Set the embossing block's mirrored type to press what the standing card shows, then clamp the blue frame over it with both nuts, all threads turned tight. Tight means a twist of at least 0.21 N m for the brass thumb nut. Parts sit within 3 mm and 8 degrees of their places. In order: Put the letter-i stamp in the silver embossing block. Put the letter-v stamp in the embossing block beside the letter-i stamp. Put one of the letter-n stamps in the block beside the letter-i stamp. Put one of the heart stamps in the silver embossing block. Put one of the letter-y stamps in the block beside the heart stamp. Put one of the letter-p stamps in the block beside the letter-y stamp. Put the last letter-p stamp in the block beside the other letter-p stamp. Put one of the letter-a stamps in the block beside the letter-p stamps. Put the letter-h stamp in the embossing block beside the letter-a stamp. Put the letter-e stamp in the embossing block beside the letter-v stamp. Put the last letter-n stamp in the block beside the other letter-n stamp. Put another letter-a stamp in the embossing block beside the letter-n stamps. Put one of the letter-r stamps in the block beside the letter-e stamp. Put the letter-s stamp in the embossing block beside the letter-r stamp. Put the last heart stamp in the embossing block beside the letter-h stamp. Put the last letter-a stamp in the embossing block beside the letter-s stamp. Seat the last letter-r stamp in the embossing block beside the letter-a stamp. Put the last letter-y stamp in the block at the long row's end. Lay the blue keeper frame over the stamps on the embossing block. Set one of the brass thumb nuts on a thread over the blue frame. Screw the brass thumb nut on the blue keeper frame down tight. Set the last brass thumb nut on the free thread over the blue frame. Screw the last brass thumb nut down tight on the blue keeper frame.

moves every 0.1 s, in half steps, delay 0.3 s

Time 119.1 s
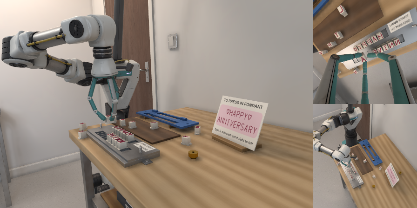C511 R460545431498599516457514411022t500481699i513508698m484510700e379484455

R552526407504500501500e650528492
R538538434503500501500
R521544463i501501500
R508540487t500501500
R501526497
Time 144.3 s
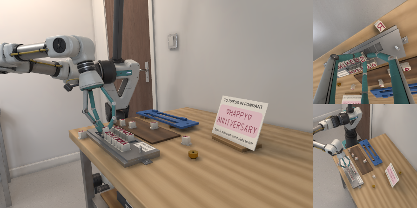C511 R451555438522597490544500590022t500481699i513507698m484509700e350489468

Rt500501500i502501500m501498500
R501498502i502501500
R503502501499502498500
R504504501499504496500
R503506501m501498499
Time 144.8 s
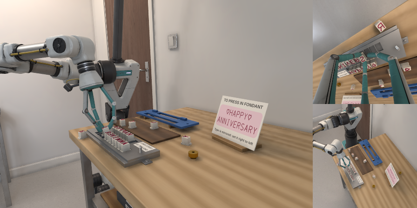C511 R451555438522597490544500590024t500480700i514508699m484510700e350489468

R499506503
R493504505
R495502504502500506500t500501500m501499500e502494499
R500498500507500514500e529474486
R509500497511500526500
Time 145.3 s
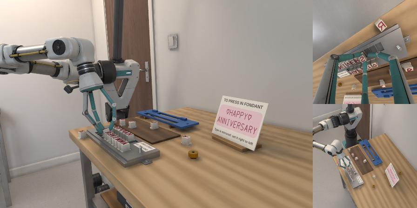C511 R452557437523597489546499589025t500480700i515509699m484510700e349490468

R519500493516500535500
R520502495516500533500
R514500497509500520500
hold
hold
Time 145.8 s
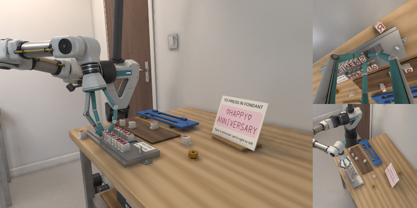C511 R452558437508600496546500589025t500480700i515509699m484510700e362482462

hold
hold
hold
hold
Rt500501500m500499500
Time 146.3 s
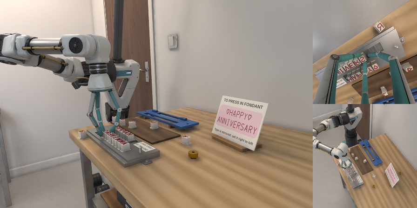C511 R452558437502600499546500589025t500480700i515509699m484510700e365481461

Rt500499500m499500500
Rt500498500i501501500m499501500
Rt500498500i502501500m498501500
Rt500497500i503502500m497501500
Rt500497500i504502500m497502500
hold
Ri502501500
